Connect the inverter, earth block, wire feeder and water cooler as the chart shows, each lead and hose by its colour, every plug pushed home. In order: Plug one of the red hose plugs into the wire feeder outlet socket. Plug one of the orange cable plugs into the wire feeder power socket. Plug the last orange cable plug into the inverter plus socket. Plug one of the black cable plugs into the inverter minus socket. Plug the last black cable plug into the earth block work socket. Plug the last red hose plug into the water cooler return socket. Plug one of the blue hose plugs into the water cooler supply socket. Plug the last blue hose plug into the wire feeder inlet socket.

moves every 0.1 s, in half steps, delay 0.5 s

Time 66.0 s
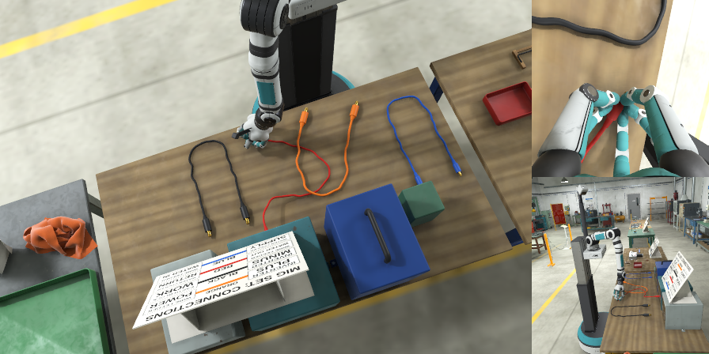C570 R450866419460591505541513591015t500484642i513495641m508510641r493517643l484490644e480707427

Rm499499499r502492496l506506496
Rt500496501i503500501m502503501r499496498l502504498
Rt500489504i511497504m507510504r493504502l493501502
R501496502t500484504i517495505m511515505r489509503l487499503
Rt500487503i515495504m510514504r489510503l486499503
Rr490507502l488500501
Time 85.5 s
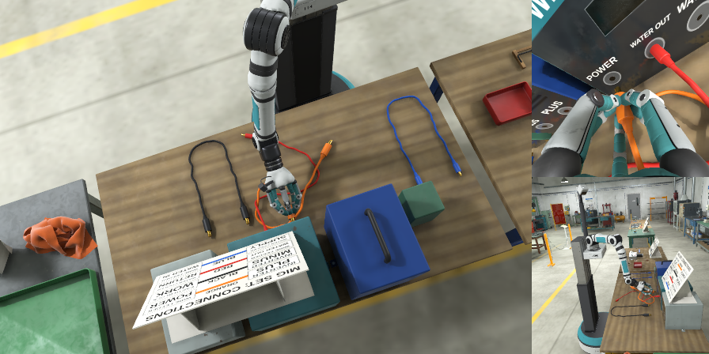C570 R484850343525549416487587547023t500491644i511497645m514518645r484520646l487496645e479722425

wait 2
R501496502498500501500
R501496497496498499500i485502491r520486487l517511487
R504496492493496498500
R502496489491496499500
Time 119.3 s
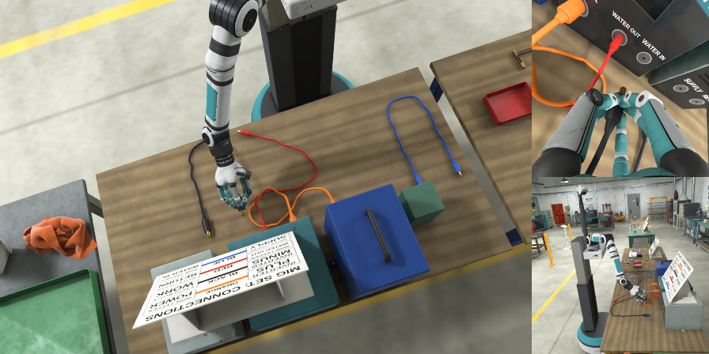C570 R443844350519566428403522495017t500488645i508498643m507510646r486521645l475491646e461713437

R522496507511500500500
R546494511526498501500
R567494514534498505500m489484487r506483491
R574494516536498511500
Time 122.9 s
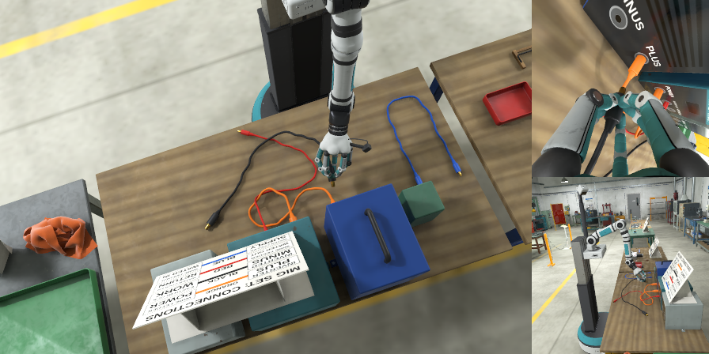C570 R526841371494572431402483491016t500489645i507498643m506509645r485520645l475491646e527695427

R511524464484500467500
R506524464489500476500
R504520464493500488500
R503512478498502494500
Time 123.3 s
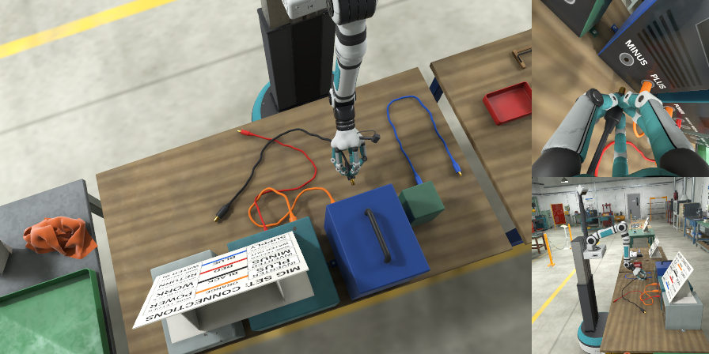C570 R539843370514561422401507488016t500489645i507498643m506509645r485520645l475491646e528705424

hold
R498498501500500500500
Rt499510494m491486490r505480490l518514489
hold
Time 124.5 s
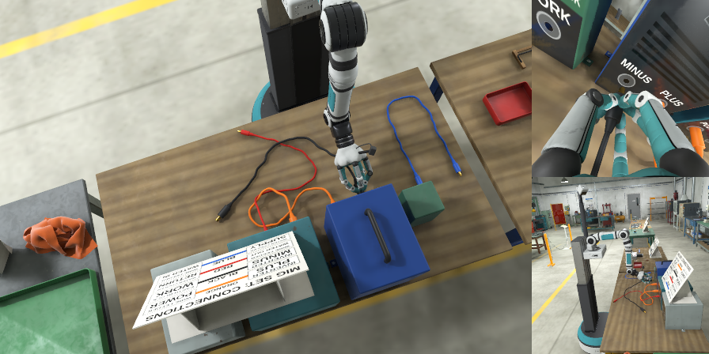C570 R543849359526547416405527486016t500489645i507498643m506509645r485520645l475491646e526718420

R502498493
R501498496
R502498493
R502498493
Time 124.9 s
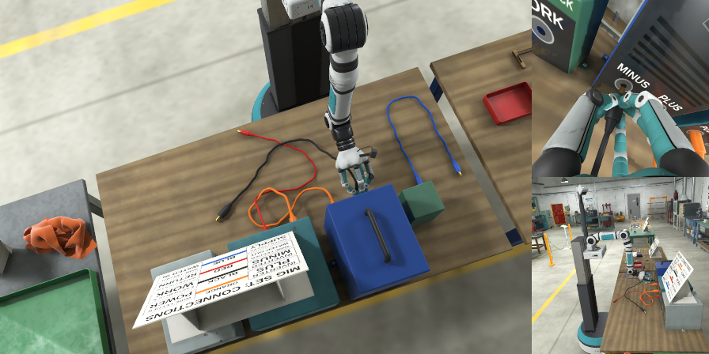C570 R544849356526545414405528486016t500489645i507498643m506509645r485520645l475491646e526719420

R501498491
R502496489
R503496486
R505496483
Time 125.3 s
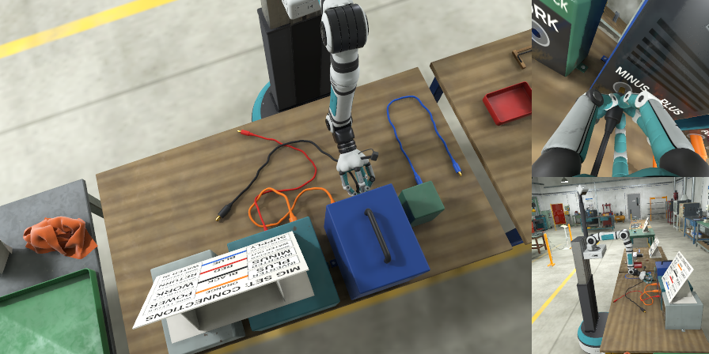C570 R544849354526545415405528486016t500489645i507498643m506509645r485520645l475491645e526720420

R503498484
R504496482
R505496479
R505496479
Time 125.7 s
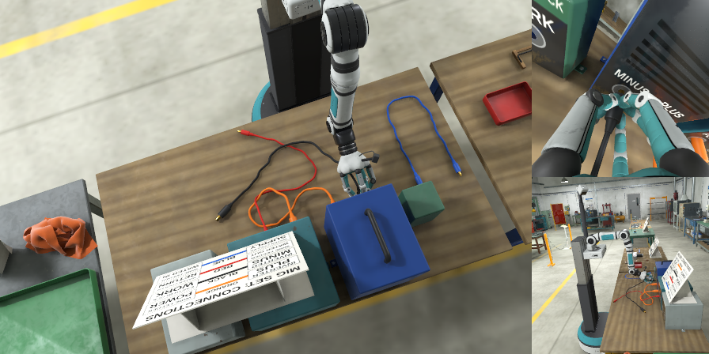C570 R545849352526545415405528486016t500489645i507498643m506509645r485521645l475491645e526720420

R503496484
hold
R500496494
R498496501t499509495m492487491l517515489
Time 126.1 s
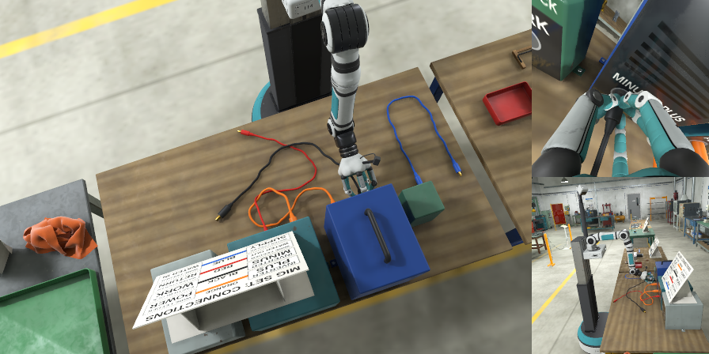C570 R545849350526546415405528486016t500489645i506498642m506509645r484521645l475491645e527720420

R498496505
R496496508
R496496508
Rt500511493r504479490
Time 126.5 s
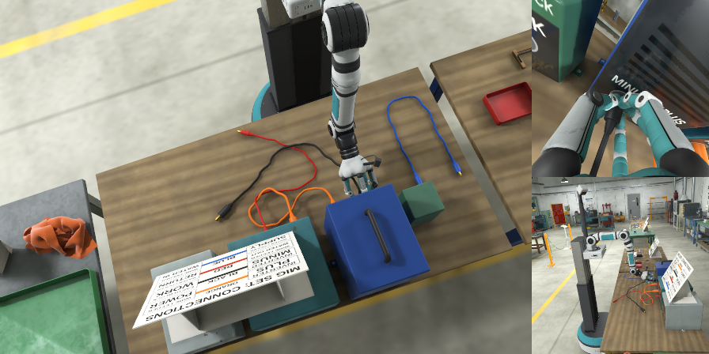C570 R546849350526546415405528486016t500489645i506498642m506509645r484521645l475491645e527720420

hold
Rm490485488r504480490
Rt500509495i490503494m492488491r506485493l515510492
R496498508t500503499i496501498m497495497r501493498l505505498
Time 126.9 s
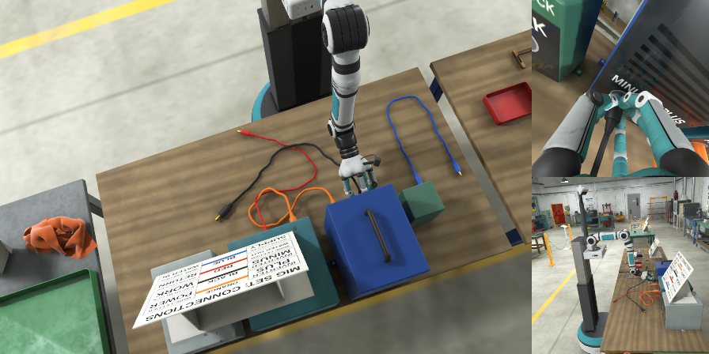C570 R546849350526545414405528486016t500489645i506498642m506509645r484521645l475491645e527720420

Rt500499500i501500500m501500500r499500500l499500500
R496498508m501501500
Rt500499499i501500499r499500499
Rm500500499r499500499l500500499
Rt500498499i502499499m501501499r498501499l498500499
Rt500492501i509497501m505506500r496505500l493499500
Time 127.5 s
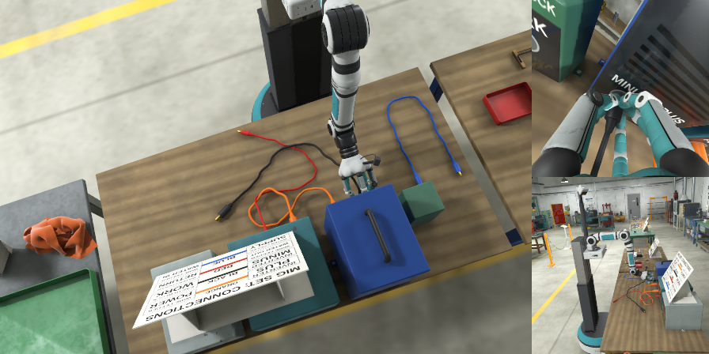C570 R545849350526545414405528486018t500488645i507498643m506510645r484522646l474491646e526720420

Rt500486501i516495503m509511501r493509500l488497500
Rt500487502i515495504r495508501l491498501
Ri511496503r498504501l496499501
Ri506498502r501500501l500500501
R499498503r502498500l502501500
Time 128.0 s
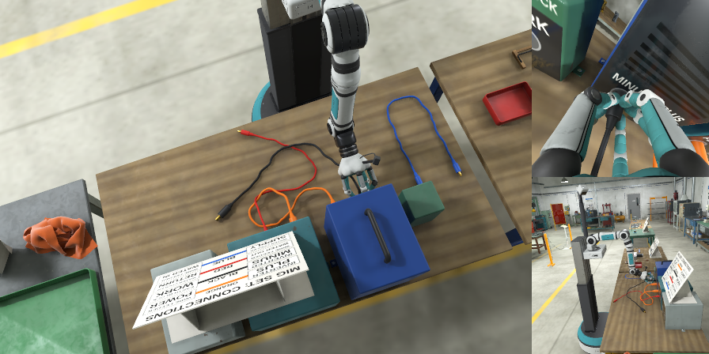C570 R545849351526545414405528486023t500486644i509497642m508512645r482524646l472490645e526720420

R495496510r502497500l503501500
R492496520i501499500m501501500l503501500
R490494531r502497500l503501500
R488490543l503501500
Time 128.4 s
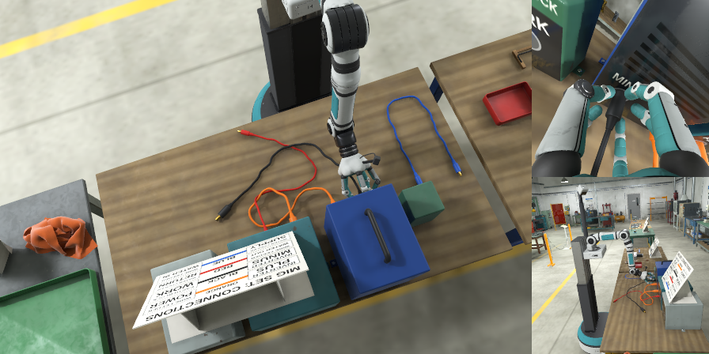C570 R545849351526545414405528486047t500472646i525492646m516522646r477531647l463488646e526720420

R485476552i501500500r502497500l503501500
R484464557l503501500
R484454557r502497500l503501500
R484448555l503501500
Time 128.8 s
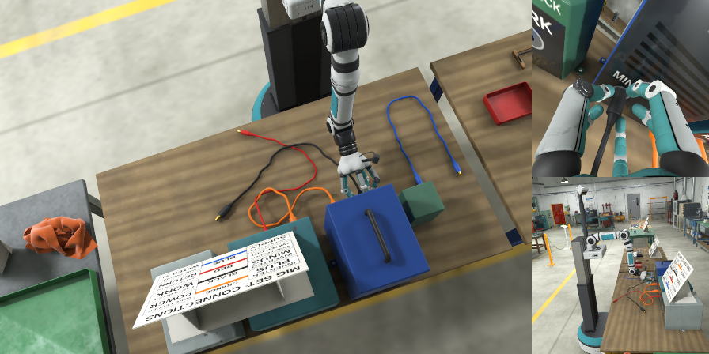C570 R544849354526545414405528486046t500472647i527491646m517523646r479529647l466489647e526719420

R483450548l503501500
R487456541r501499500
R492474524
R497490510
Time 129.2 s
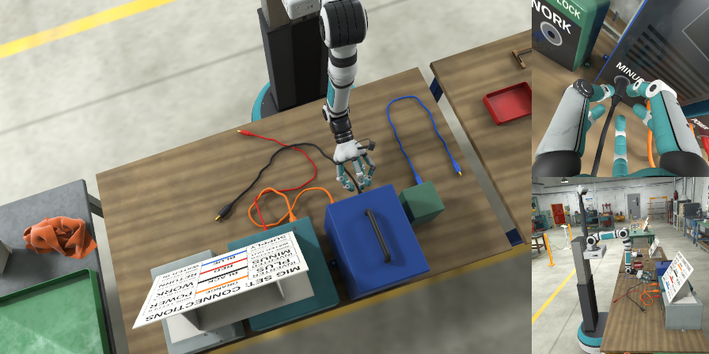C570 R541843365525545415405528486044t500472647i528491646m517524646r481526647l469490647e524711421

hold
hold
hold
hold
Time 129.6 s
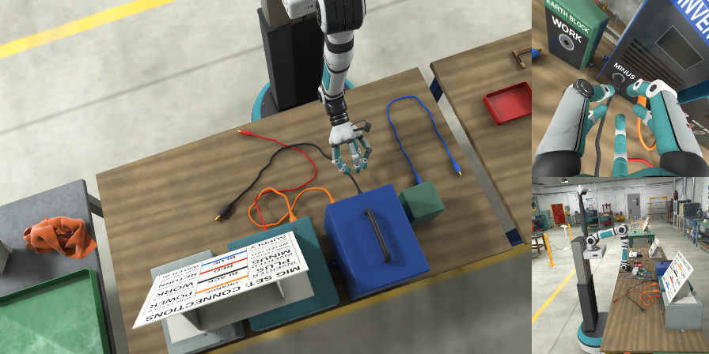C570 R538833374526545415405528486042t500472647i528491646m517524646r483524647l472491647e523703423

R496498501
R496500501
hold
hold
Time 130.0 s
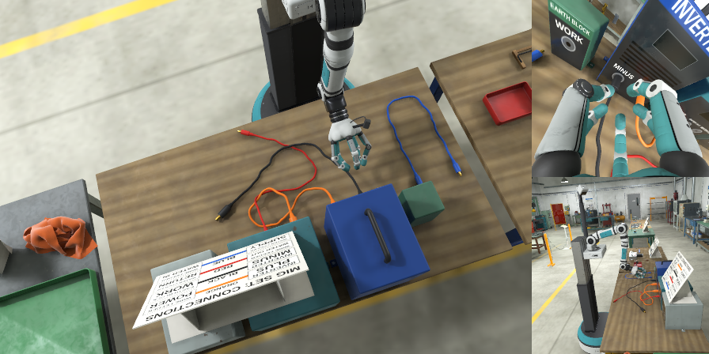C570 R538833375526545414405528486042t500472647i528491646m517524646r483524647l472491646e523703423

hold
B500498500
B499490500
B497479499
B496468498
B495458498
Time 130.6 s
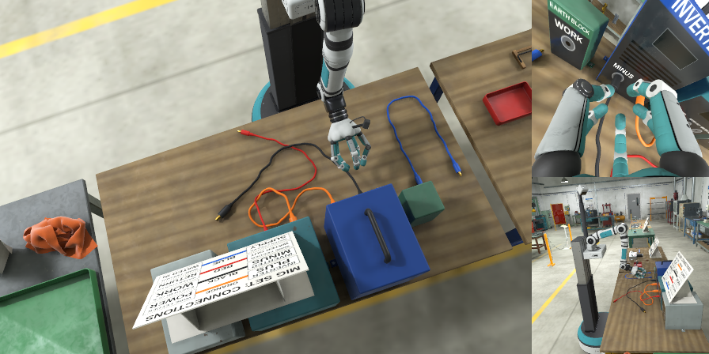C570 R538833375526545414405528486042t500472647i528491646m517524646r483524647l472491646e522703423

B494449497
R498498501 B493443497
B492440497
B492440497
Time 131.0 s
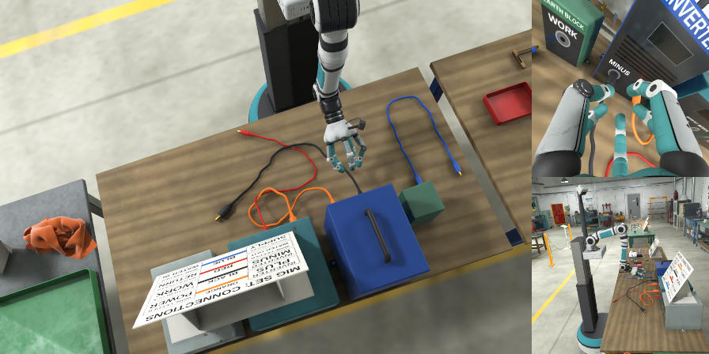C570 R530833373525545414405528487042t500471647i528491646m517524646r483524647l472491646e514703422

B493441497
B494445497
B494451497
B495459498
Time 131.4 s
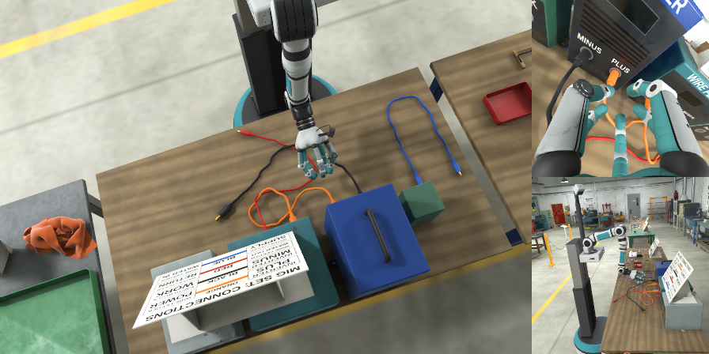C570 R504833368525545414405528487042t500471647i528491646m517524646r483524647l472491646e489703417

B496468498
B497479499
B499491500
hold
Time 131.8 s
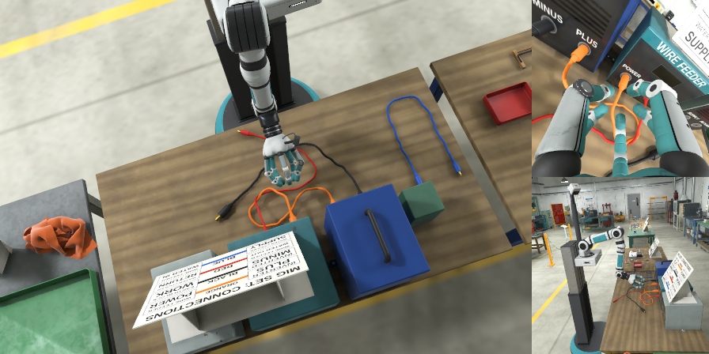C570 R479833364524545414405528488042t500471647i528491646m517524646r483524647l472491646e465703413

hold
hold
hold
hold
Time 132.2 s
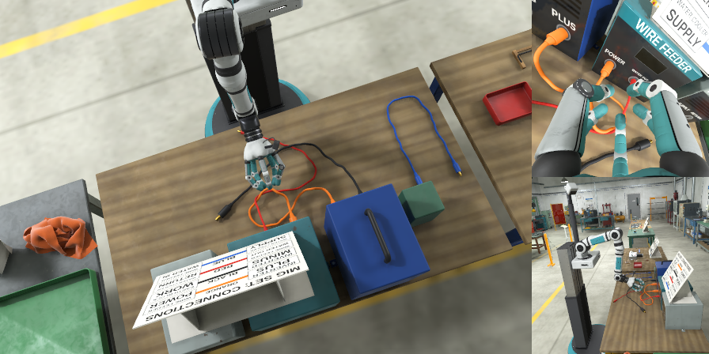C570 R469833362524545414405528488042t500471647i528491646m517524646r483524647l472491646e455703411

hold
hold
R484500498510512498500t500498500i501499500m501501500r499501500l499500500
R466502496521522494500t500495500i504498500m503504500r497504500l495499500
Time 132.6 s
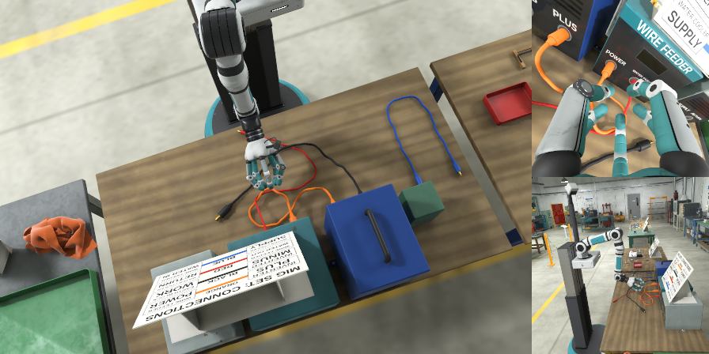C570 R470833362524545414405528488042t500471647i528491646m517524646r483524647l472491646e455703411

R461500494525526492500t500494500i505498500m503505500r497505500l494498500
R460502492525528492500
R460502492526528494500
R460502492526528494500
